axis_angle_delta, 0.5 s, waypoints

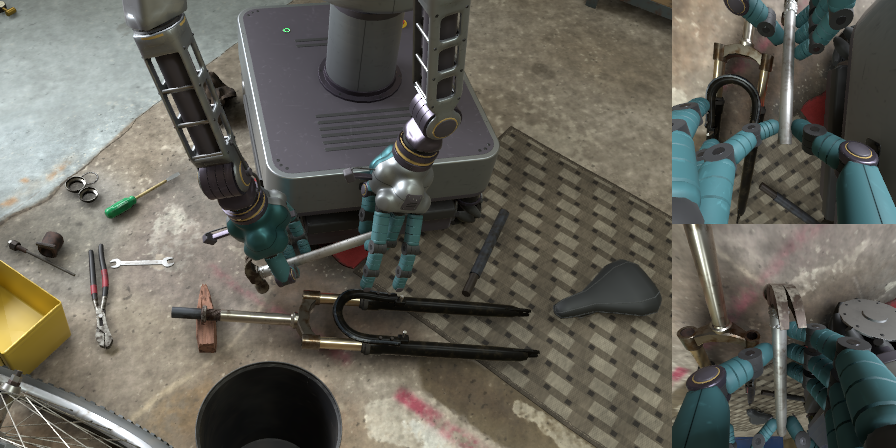R 411 -238 121, -11 38 -92, -99 -1 11, 16, tips 0 -30 231, 37 14 234, 0 14 235, -37 14 234. L 424 -66 189, 0 -25 -97, -100 -1 0, 15, tips 0 25 231, 37 -124 232, 0 -19 234, -37 -124 232. Camera 1372 -421 1402, -62 18 -76, 20 98 7

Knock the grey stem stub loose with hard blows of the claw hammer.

right position: 1.7 -4.6 4.4; rotation: -0.91 0.18 0.38 11.8; gripper: 0.1; thumb: 0.0 1.9 -0.7; index: 0.0 -0.9 -0.4; middle: 0.0 -1.1 -0.5; ring: 0.0 -1.0 -0.4
left position: 0.6 -3.5 0.4; rotation: 0.62 -0.48 -0.63 0.3; gripper: 0.1; thumb: 0.0 -1.7 -0.7; index: 0.0 -0.1 0.0; middle: 0.0 2.6 -1.1; ring: 0.0 -0.1 0.0
